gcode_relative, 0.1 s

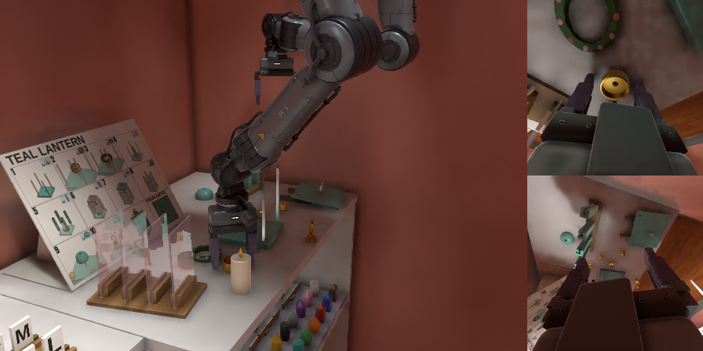R 360 -290 290, 0 0 -100, -80 -60 0, 94. L 159 174 23, 0 0 -100, -63 -78 0, 68. Base. Camera -463 950 522, 55 -78 -30, -82 -57 0

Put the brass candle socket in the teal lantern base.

T2 G91 G1 X-0.1 Y-0.6 Z-2.1 A0.0 B0.0 C0.0 S36.0
